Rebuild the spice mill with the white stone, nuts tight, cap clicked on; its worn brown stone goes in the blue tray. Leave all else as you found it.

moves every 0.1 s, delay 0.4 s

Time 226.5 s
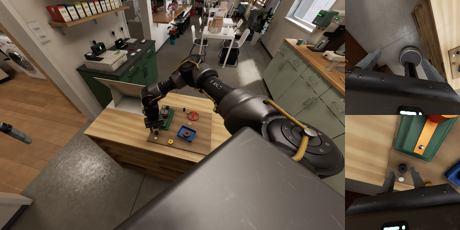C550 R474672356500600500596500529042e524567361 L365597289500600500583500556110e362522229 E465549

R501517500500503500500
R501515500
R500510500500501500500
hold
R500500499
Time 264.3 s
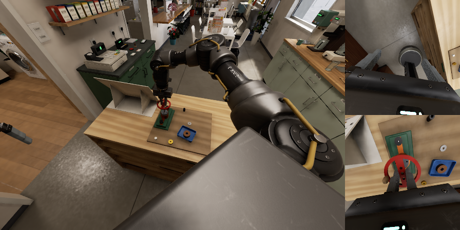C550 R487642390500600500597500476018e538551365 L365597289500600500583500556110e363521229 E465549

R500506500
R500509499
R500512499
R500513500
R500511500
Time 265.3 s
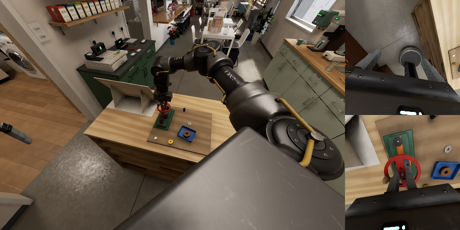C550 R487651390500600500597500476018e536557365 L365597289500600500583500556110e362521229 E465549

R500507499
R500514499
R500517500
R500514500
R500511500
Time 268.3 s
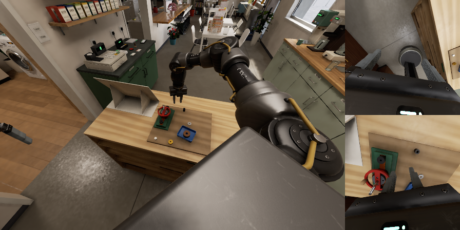C550 R514653405500600500597500523036e553556366 L365597289500600500583500556110e362521229 E465549

R509521505500492500500e499521498
R505517502501494500500e499517500
R501511501
R500506500500499500500
hold
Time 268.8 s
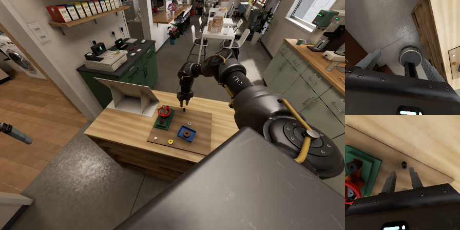C550 R525668410500600499590500544036e554566366 L365597289500600500583500556110e362521229 E465549

R500500500
hold
hold
R501509499500500500504
R501517499
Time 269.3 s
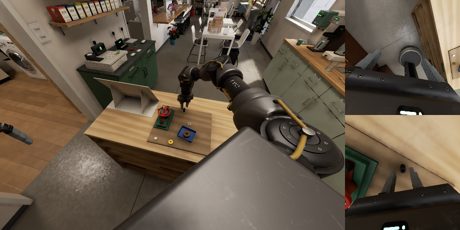C550 R525672411500600500588500547036e553570365 L365598289500600500583500556110e362522229 E465549

R500517499
R499512500
R499506500
hold
R501500500
hold
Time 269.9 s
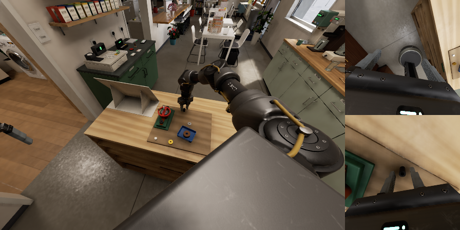C550 R525678411500600500588500547040e551575365 L365598289500600500583500556110e362521229 E465549

R500500500500500500460
R500500500
hold
hold
hold
hold
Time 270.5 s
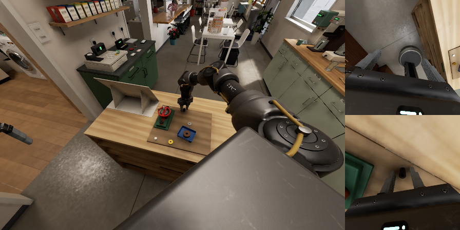C550 R525679411500600500588500547040e551575365 L365598289500600500583500556110e362522229 E465549

R500499500
R500495500
R499488499
R494477496
R488466493
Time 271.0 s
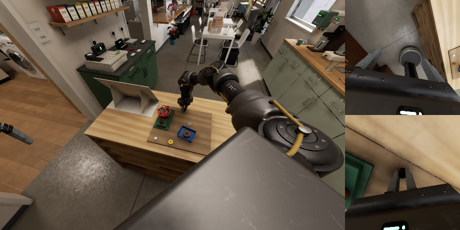C550 R525679411500600500588500547017e551575365 L365598289500600500583500556110e362522229 E465549

R480461489
R473461485
R468462483
R466464482
R466467481
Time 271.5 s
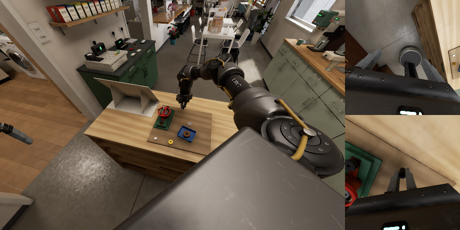C550 R520665408500600500588500547017e554565366 L365598289500600500583500556110e362522229 E465549

R466470481
R467473482
R468476483
R473482484e480486497
R476487486e482488497
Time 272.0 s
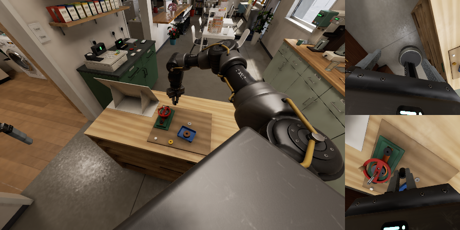C550 R503647399500600500588500547017e549554366 L365598289500600500583500556110e362522229 E465549

R480494489e486496498
R485500492
R493506496
R498506499
R500504500
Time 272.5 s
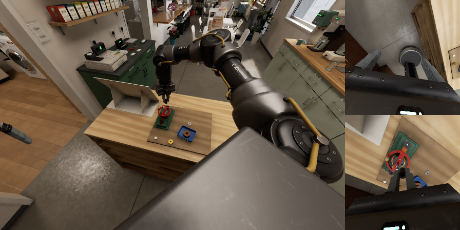C550 R488638390500600500588500547017e540548365 L366597289500600500583500556110e363521229 E465549

hold
hold
hold
R501500500
R501501501
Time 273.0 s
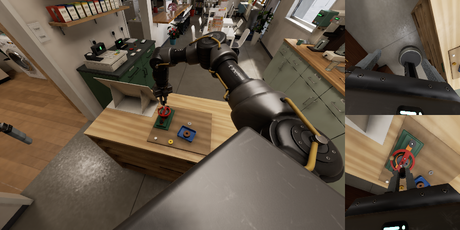C550 R487640390500600500588500547017e538549365 L365597289500600500583500556110e362521229 E465549

R501502501
R500503500
R500505500
R500506499
R500510499
R500513500
